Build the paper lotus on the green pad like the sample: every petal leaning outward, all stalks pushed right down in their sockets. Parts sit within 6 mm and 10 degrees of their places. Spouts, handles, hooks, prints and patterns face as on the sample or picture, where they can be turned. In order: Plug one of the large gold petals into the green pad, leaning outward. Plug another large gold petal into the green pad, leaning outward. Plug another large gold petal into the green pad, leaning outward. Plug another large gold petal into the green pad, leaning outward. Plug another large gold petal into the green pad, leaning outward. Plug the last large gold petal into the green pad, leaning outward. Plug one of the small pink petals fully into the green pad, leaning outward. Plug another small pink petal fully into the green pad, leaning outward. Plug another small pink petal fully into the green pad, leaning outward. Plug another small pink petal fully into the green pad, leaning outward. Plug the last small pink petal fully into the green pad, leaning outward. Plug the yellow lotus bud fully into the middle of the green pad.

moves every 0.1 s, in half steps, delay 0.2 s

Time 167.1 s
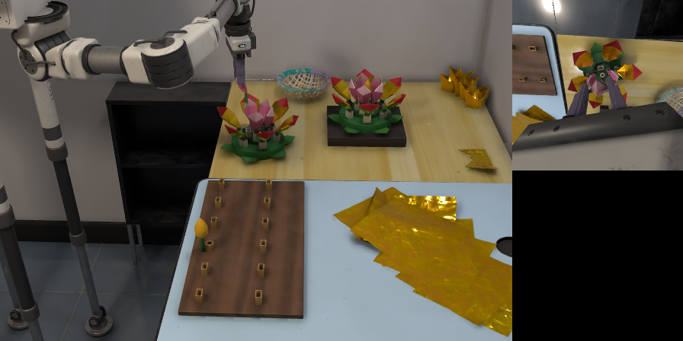C533 R486690652500600500479500598034e453640569

hold
R502502499
hold
hold
hold
R502508499499500498500
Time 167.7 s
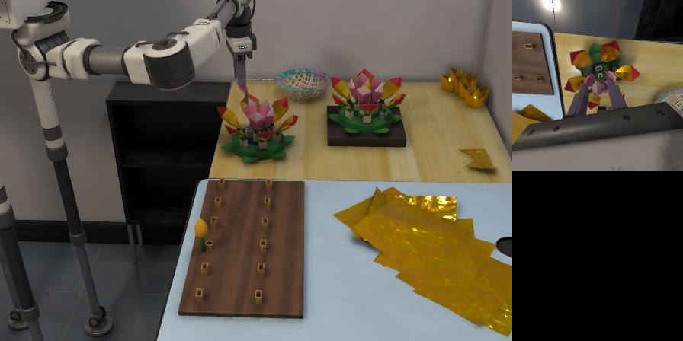C533 R487691653500600500477500597034e454642570

R502520499499502498500
R502542499
R502560499e502522499
R502568499e502528499
R500564500
R498552501
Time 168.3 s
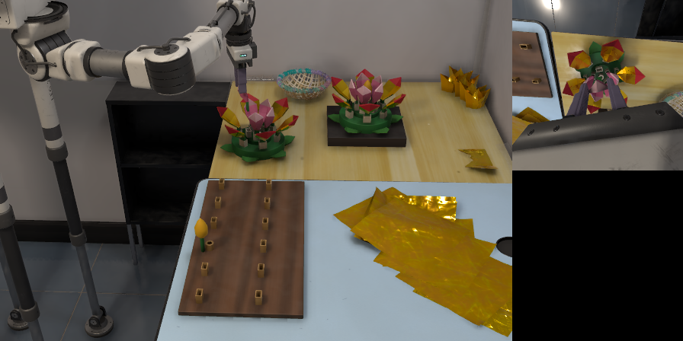C533 R487699653501600500478500598034e454645569

R500536500
R500528500
R500524500
R499520498
R500514500
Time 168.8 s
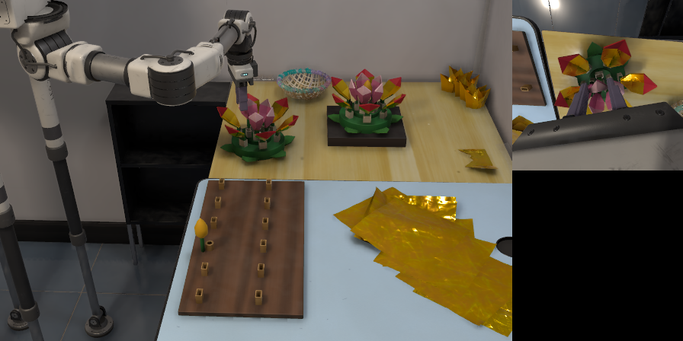C533 R487711653501600500478500598034e454651569

hold
hold
R500502500
hold
hold
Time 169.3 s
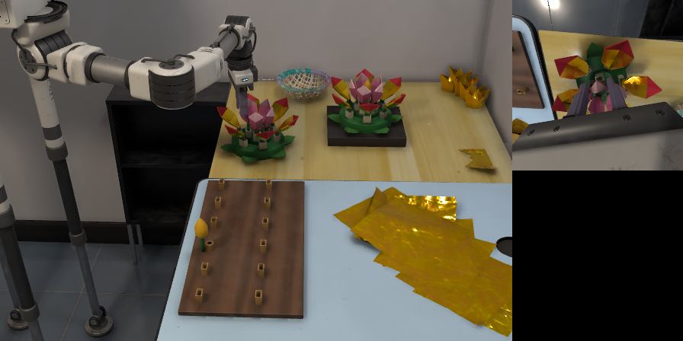C533 R487714653501600500478500598034e454653569

R500500500499500498511
hold
hold
hold
hold
hold
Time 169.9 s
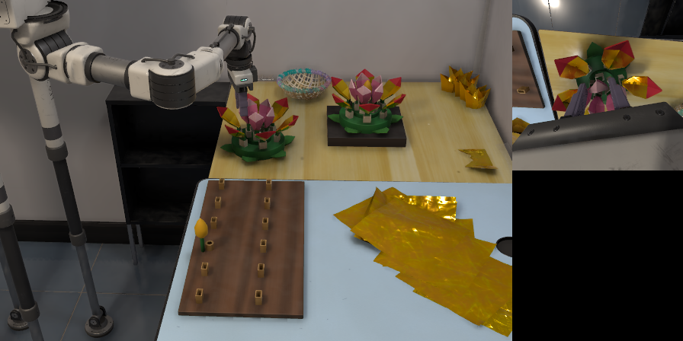C533 R487714653501600499478501598045e454653569

R500498500
R500492500
R500480500
R500470500
R499466498501500502500
R496472497e497482495
